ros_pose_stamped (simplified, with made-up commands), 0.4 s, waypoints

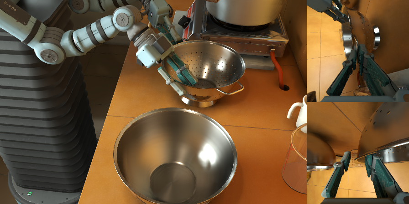R 610 -241 117, 70 -36 -61, 50 86 7, 33. L 572 -16 122, 55 -77 -33, -19 26 -95, 5. Camera 605 -880 638, -9 73 -68, 99 12 0
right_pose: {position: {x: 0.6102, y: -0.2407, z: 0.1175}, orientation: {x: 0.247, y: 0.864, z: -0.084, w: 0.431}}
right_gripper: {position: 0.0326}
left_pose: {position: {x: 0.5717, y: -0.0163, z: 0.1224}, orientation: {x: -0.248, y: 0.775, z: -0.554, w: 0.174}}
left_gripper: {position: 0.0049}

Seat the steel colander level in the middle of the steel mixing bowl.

right_pose: {position: {x: 0.6104, y: -0.2406, z: 0.1206}, orientation: {x: 0.248, y: 0.864, z: -0.086, w: 0.429}}
right_gripper: {position: 0.0398}
left_pose: {position: {x: 0.5722, y: -0.0158, z: 0.1220}, orientation: {x: -0.250, y: 0.775, z: -0.553, w: 0.174}}
left_gripper: {position: 0.0000}
